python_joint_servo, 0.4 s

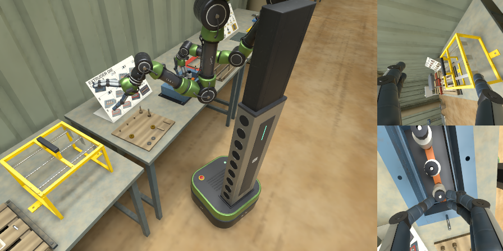R joints -30 18 77 -13 -59 -158, 568 37 991, -5 -1 -100, -98 -19 5, 22, tips 0 -19 145, 12 19 146, -12 20 146. L joints 68 -5 135 0 -100 0, 260 664 1246, 36 87 -34, -13 -32 -94, 126, tips 0 75 145, 12 -74 147, -12 -74 147. Torso joints 833. Base. Camera -625 867 1846, 58 -44 -68, -60 -80 1
right.servo_j([-0.519, 0.309, 1.338, -0.223, -1.038, -2.764])
right.gripper.move(0.022)
right.move_thumb(0.000, -0.019, 0.145)
right.move_index(0.012, 0.019, 0.146)
right.move_middle(-0.012, 0.020, 0.146)
left.servo_j([1.192, -0.090, 2.358, 0.008, -1.742, -0.006])
left.gripper.move(0.126)
left.move_thumb(0.000, 0.075, 0.145)
left.move_index(0.012, -0.074, 0.147)
left.move_middle(-0.012, -0.074, 0.147)
torso.move(0.833)
base.move(0.000, 0.000, 0.000)

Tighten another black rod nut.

right.servo_j([-0.419, 0.292, 1.374, -0.180, -1.042, -2.846])
right.gripper.move(0.026)
right.move_thumb(0.000, -0.022, 0.145)
right.move_index(0.012, 0.021, 0.147)
right.move_middle(-0.012, 0.021, 0.146)
